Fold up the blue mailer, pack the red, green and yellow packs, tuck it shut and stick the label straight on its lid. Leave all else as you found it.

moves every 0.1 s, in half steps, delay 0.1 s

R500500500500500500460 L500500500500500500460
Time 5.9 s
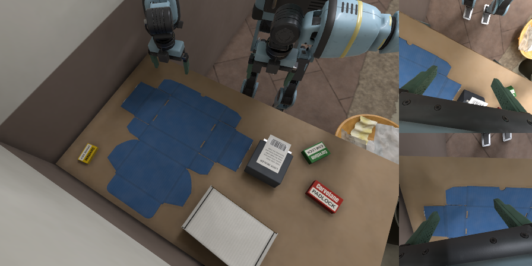C566 R459671396500600501596500472110e460636470 L543656369500600500596500471110e618592353

R501488474496494501460e487484482 L515498496496494501460
R500472433490482500460e468462454 L538496494491482502460
R500458406487476502460e461446434 L554494489487476502460
R502456402487474502460e476458428 L559498489486474501460
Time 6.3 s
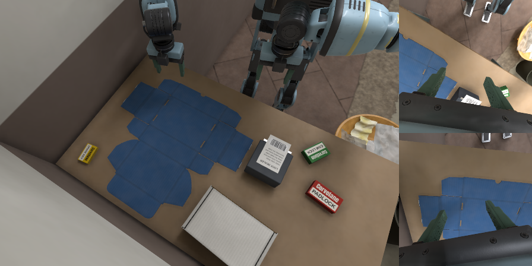C566 R459668387500600496598500480072e457633465 L548656369499600496598500479070e621591352

R500454400486474501460 L557494490486474501460
R500458400484474499460 L558496491487474500460
R500456400484474502464 L558494491486474501466
R502454402484474502500 L558494491486474501500
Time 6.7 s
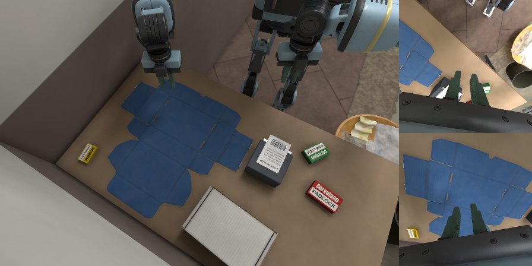C566 R459658365501599485600499499014e456627449 L560655367501599485600499498013e631589350

R502466426488482501500 L544496492490480500500
R501486467496492501500 L520498497
hold
L498500501500500500500
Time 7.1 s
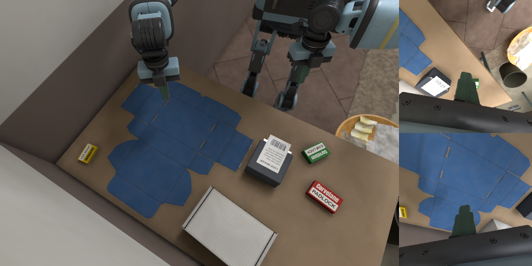C566 R460653353502598480599500510000e458624437 L568654365502598479600500510000e638588349

hold
hold
B500500499
B502503492
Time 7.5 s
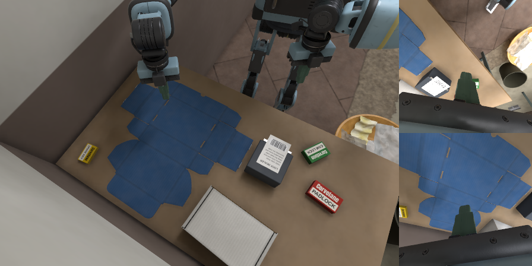C566 R460653353502598480599500510000e458624437 L568654365502598479600500510000e638588349

B506507481
B510512468
B514516455
B517520444
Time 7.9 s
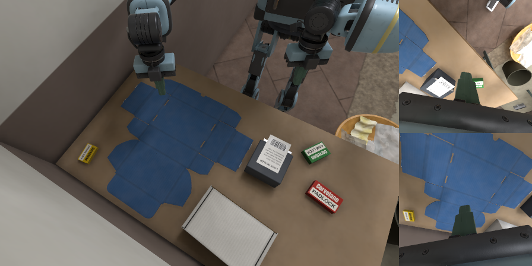C566 R455653358501598479600500503000e459624441 L564654363501598479600500503000e634588343

B519522437
B521524430
B523526425
L499500498 B524527423
